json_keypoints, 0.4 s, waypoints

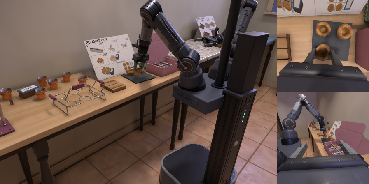R 338 -231 247, 19 98 -7, 98 -18 11, 110. L 465 254 88, 29 2 -96, 4 -100 -1, 50. Base. Camera -699 1095 598, 73 -53 -44, -58 -82 3
{"right": {"points": [314.8, -348.0, 255.7, 274.1, -218.7, 240.0, 401.1, -242.3, 254.6]}, "left": {"points": [430.3, 252.6, 203.3, 466.5, 219.3, 88.3, 464.0, 289.4, 88.7]}, "base": [0.0, 0.0, 0.000]}

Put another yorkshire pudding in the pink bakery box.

{"right": {"points": [315.1, -348.3, 255.6, 274.4, -218.9, 239.9, 401.5, -242.6, 254.4]}, "left": {"points": [467.5, 122.7, 263.7, 490.2, 88.6, 145.8, 507.3, 154.6, 149.9]}}
